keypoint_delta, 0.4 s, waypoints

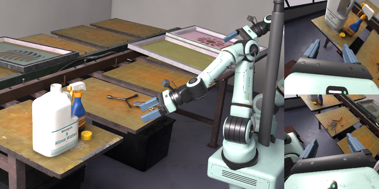R 489 523 2031, -82 55 -17, -40 -34 85, 94. L 66 679 1491, -84 54 1, -7 -12 99, 74. Camera 868, 3 37 93, 100 -8 0

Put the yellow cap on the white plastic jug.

R500500500 L439553507539552496530530495
